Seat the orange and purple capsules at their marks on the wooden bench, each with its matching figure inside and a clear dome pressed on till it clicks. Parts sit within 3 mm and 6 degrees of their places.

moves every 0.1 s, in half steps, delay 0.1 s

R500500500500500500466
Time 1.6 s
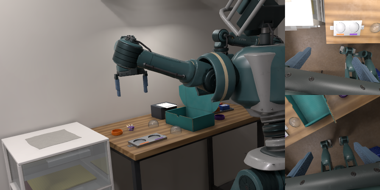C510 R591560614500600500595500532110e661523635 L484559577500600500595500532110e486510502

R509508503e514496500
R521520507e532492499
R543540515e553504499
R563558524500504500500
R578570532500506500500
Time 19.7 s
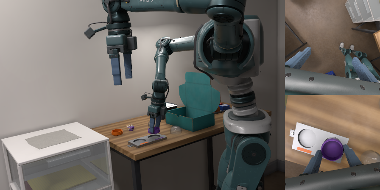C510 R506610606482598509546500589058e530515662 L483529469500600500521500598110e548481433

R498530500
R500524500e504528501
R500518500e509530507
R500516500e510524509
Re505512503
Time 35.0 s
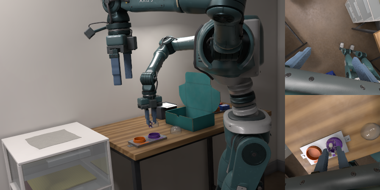C510 R505603607500600500588500548023e534513667 L483528469500600500521500598110e548481433

R510538488500486500500
R502528498
hold
R500500500500500500500
hold
R500500500
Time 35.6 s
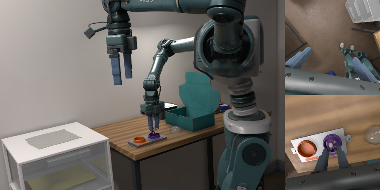C510 R506609605500600500584500554023e532516665 L483529469500600500521500598110e548481433

R502510500
R502520500
R502522500
R500516500
R500514500
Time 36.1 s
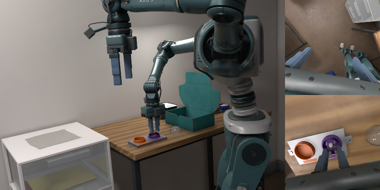C510 R507613605500600500584500554023e532518664 L483529469500600500521500598110e548481433

R500512500
hold
hold
R500502500500500500519
hold
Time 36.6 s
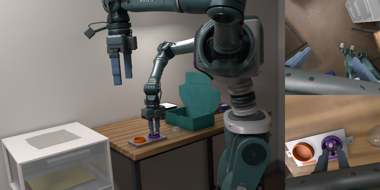C510 R507614605500600500584500554028e532519664 L483529469500600500521500598110e548481433

hold
hold
R500496500
R500478500
R500456500
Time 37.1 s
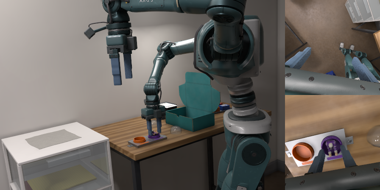C510 R507611605500600500584500554042e532519664 L483529469500600500521500598110e548481433

R501424508
R504402524500504500500
R508398549500508500500
R515410577500514498500e575444563
R519432602500518498500e594458568
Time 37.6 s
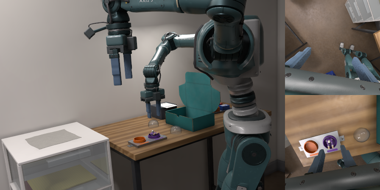C510 R508590615500600500587500549042e543505675 L483529469500600500521500598110e548481433

R523456616500520500500e606478564
R524480622500520500500
R525494626500520498500
R525498630502522498500
R527500627502522500500
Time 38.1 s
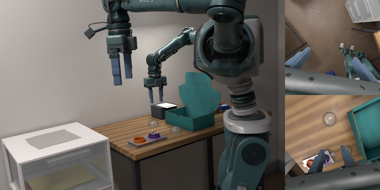C510 R514583647500600500595500532042e572504689 L483529469500600500521500598110e548481433

R529500627502520500500
R531500627500520500500
R535500626500520500500
R539500625502520500500
R542500621502520500500
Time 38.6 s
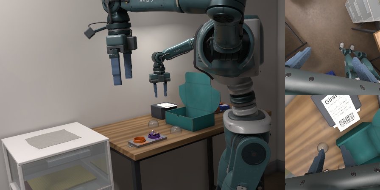C510 R523583684500600500599500512042e595509692 L483529469500600500521500598110e548481433

R546500620502522500500
R552502617500522500500
R555502615500520500500
R564500615502520498500
R567500611502520498500e529512491
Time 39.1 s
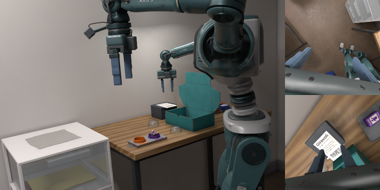C510 R536583712500600499600500495042e606512690 L483529469500600500521500598110e548481433

R574500605502522500500e529514491
R579502598500520500500e525510492
R587504595500520500500e517508493
R588514589502520500500
R591532582502520500500
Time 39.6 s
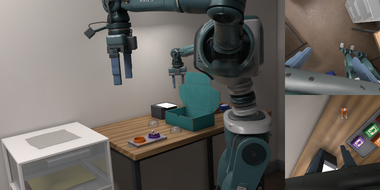C510 R557584738500600500597500476042e612515689 L483528469500600500521500598110e548481433

R589554571502518498500
R565574552502514500500
R546588535502508500500
R523578518502504500500
R508556509e453506508
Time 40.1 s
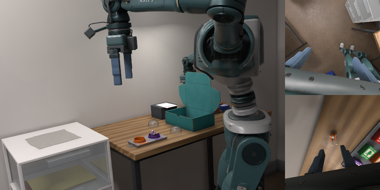C510 R573603751500600500594500466042e603513691 L483529469500600500521500598110e548481433

R500530502e474510500
Re494506499
hold
R498500500
R498500500
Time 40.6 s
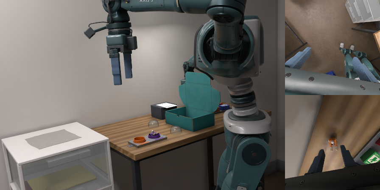C510 R573607751500600500594500465042e599515691 L483529469500600500521500598110e548481433

R500502500
R501510496500504500500
R501520492500506500500
R499530494500506500500
R500534498500506500500e482518501 Le500500498
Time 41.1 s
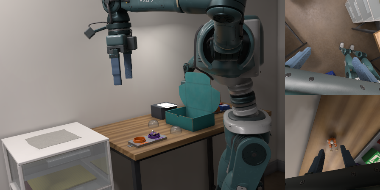C510 R573611750500600500593500462042e597515692 L483529469500600500521500598110e548481433

R500530500
R502524500
R498512500
hold
hold
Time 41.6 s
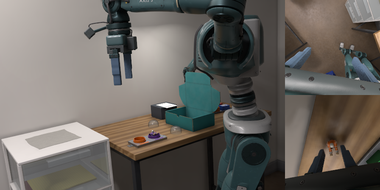C510 R572616750500600500592500461042e594519691 L483529469500600500521500598110e548481433

R502500500500500500478
hold
R500500500
hold
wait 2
R500496500500500500496
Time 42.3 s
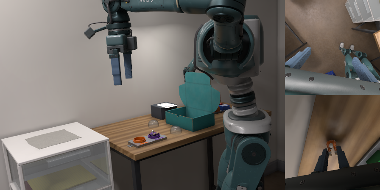C510 R573616750500600500592500461023e594519691 L483529469500600500521500598110e548481433

R500480498
R500456498
R494422491
R485398482500496500500
R468392467500490500500
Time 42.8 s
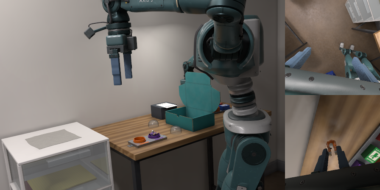C510 R570598747500600501593500463023e607513690 L483529469500600500521500598110e548481433

R451398451500486500500
R432418434500484500500
R420442418498482500500
R413468405498478498500
R414488399498478498500
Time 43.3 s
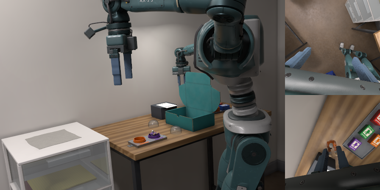C510 R552582727500600501598500478023e615511688 L483529469500600500521500598110e548481433

R416498396498480500500
R418500394498480500500
R422500393500480500500
R425502391500480500500
R427500388498480502500
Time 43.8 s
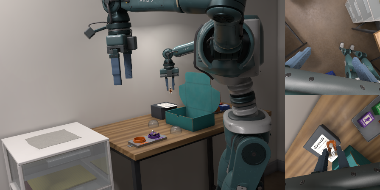C510 R531582698500600501600500497023e606511691 L483529469500600500521500598110e548481433

R431500386498480500500
R435500387500480500500
R436500385500480500500e422502507
R438500381498480500500e415500502
R440500380498480500500e406498495
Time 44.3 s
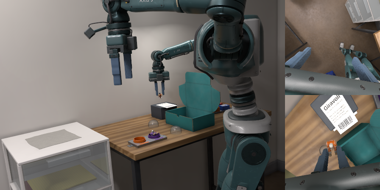C510 R515582668500600500599500515023e587512692 L483529469500600500521500598110e548481433

R446502379500480500500
R448500379500480500500
R449500377498480500500
R449500377498480502500
R454500378500480502500
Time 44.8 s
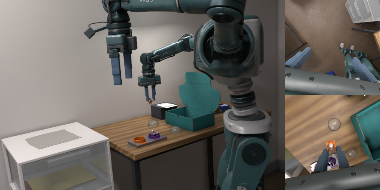C510 R503582638500600500595500531023e560514686 L483529469500600500521500598110e548481433

R455502376500480500500e396500444
R457508375498480500500
R460518379498480500500
R463540385500482500500
R467562396500484500500
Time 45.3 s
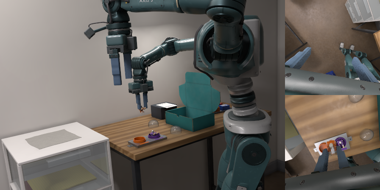C510 R491588603500600501587499549023e534517667 L483529469500600500521500598110e548481433

R477586421500486502500
R486598452498490502500
R492588479
R497564494
R500532500
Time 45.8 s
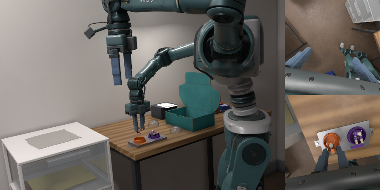C510 R489607594500600500584500554023e527529655 L483529469500600500521500598110e548481433

hold
hold
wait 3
R498500502
hold
hold
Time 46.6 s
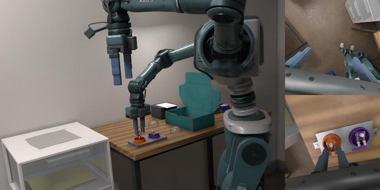C510 R489608594500600500584500554023e527529655 L483529469500600500521500598110e548481433

hold
R500510498502500500500
R500520498
R500522498
R500516500
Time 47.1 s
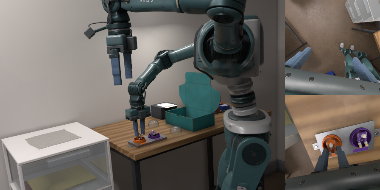C510 R489612594500600501584500553023e527531653 L483529469500600500521500598110e548481433

R500514500
R500512500
R500508498
hold
hold
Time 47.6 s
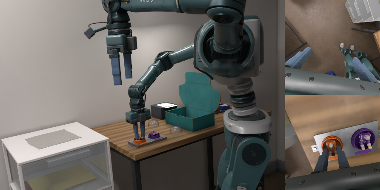C510 R489614594500600501584500554023e527532653 L483529469500600500521500598110e548481433

hold
R500500500500500500540
R500500500500500500540
R500500500500500500540
R500500500500500500540
R500500500500500500534
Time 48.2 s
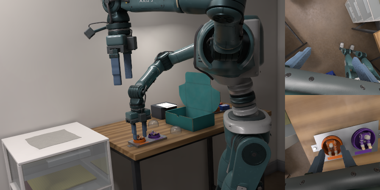C510 R489614594500600501584500554051e527532653 L483529469500600500521500598110e548481433

hold
hold
hold
hold
hold
R500490500
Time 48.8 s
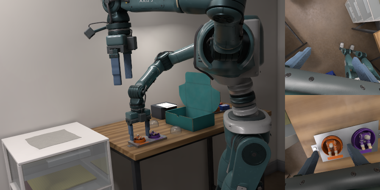C510 R489614594500600501584500554076e527532653 L483529469500600500521500598110e548481433

R500474500498500498500
R513460508498494498500
R536456524500484500500
R557466537500470500500
R568480546500452500500
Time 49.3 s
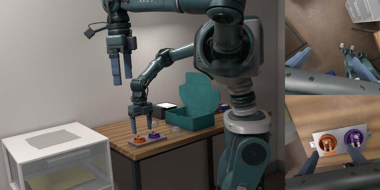C510 R497605599500600500575500566076e531527661 L483529469500600500521500598110e548481433

R570494545500442498500
R573500547502440498500e543478550
R573500547500438500500e547474549
R573500547500438500500e552482548
R570500545500440498500e554482546
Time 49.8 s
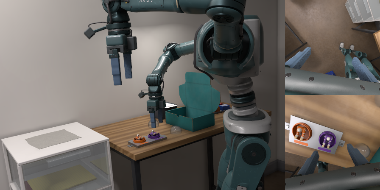C510 R516604612500600500528500596076e543522675 L483529469500600500521500598110e548481433

R570500545502440498500
R573500547502442500500
R573500547500446500500
R559506539500460498500
R534518523500480498500
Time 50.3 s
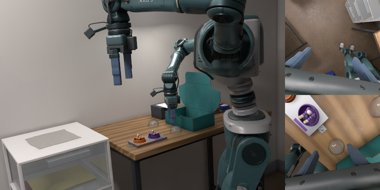C510 R532605622500600500485500599076e560518685 L483528469500600500521500598110e548481433

R514520510
R505512503
hold
hold
hold
R498514498502500502500
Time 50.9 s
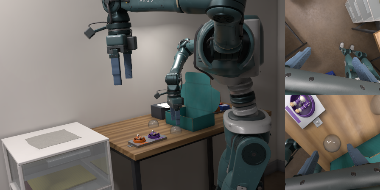C510 R534607624500600500483500599076e562519686 L483529469500600500521500598110e548481433

R496530499
R498544498
R498552500
R500544500
R500530500
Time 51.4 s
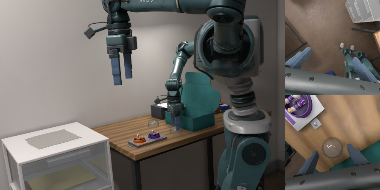C510 R534618623500600501483499599076e558524683 L483529469500600500521500598110e548481433

R500514500
hold
hold
hold
R500500500500500500478
hold
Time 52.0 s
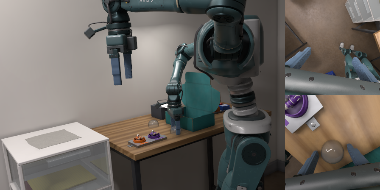C510 R534620623500600501483499599076e558525683 L483529469500600500521500598110e548481433

hold
hold
hold
hold
R500490500500500500496
R500472500
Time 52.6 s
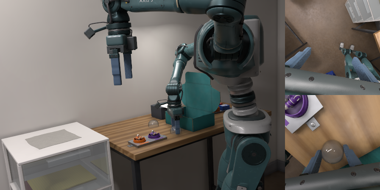C510 R534619623500600500483499599057e558525683 L483529469500600500521500598110e548481433

R487452492500508500500
R466434479498522500500
R439438463500538500500e454478481
R413460449500550500500e427490461
R400482444500554500500
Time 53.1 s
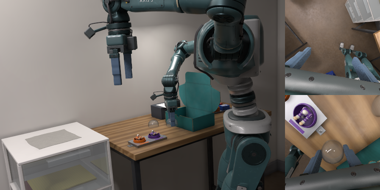C510 R525606618500600500502500600057e550520679 L483528469500600500521500598110e548481433

R401494443498550500500
R423506454498538500500
R457518475500518500500
R482520491500506502500
R496512499
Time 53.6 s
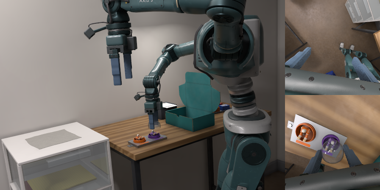C510 R506608607500600500535500594057e538524669 L483529469500600500521500598110e548481433

hold
R500500500
hold
R500506500
R500518500
R500524500
